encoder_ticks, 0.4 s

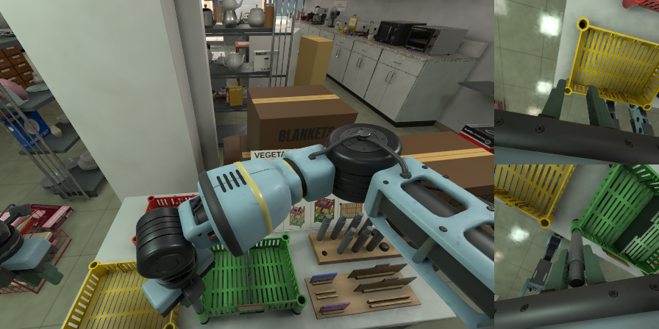R joints 109 -2 -102 105 87 -79 65, 312 84 190, -1 -1 -100, 67 -74 0, 21. L joints 99 79 -91 119 -96 82 -141, 379 397 194, -1 0 -100, -3 -100 0, 32. Torso joints 467. Base. Head -7 40. Camera 159 -11 655, 76 -10 -64, -13 -99 0
3283,2027,892,3241,3041,1149,2786,21,3174,2949,1013,3407,951,2983,442,32,467,0,0,2048,1965,2502

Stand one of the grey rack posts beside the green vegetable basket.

3273,2026,882,3237,3029,1156,2784,0,3174,2949,1013,3407,951,2983,443,32,467,0,0,2048,1965,2503
